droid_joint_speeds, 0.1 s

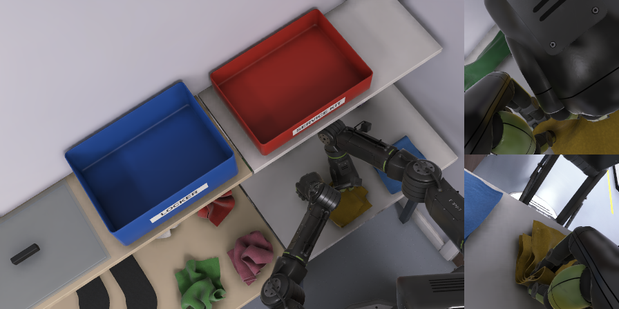R joints 65 10 -73 30 83 -103 -151, 511 -182 26, 8 -1 -100, -98 18 -8, 0, tips 15 36 124, 20 52 126, 7 50 126, -13 48 122, -27 49 109. L joints 53 -1 -75 65 27 -69 56, 526 -82 25, -14 3 -99, -97 18 14, 0, tips 16 -33 123, 21 -47 125, 5 -46 125, -13 -47 122, -28 -49 109. Torso joints 471. Base. Camera 50 321 1932, 36 -13 -92, -55 -83 -10

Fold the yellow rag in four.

[0.05, -0.13, -0.01, -0.32, 0.00, -0.04, -0.19, 1.00, 0.000, 0.000, 0.000, 0.000, 0.000, 0.000, 0.000, 0.000, 0.000, 0.000, 0.000, 0.000, 0.000, 0.000, 0.000, 0.00, 0.00, 0.00, 0.00, 0.00, 0.00, 0.00, 1.00, 0.000, 0.000, 0.000, 0.000, 0.000, 0.000, 0.000, 0.000, 0.000, 0.000, 0.000, 0.000, 0.000, 0.000, 0.000, 0.000, 0.000, 0.000, 0.00]
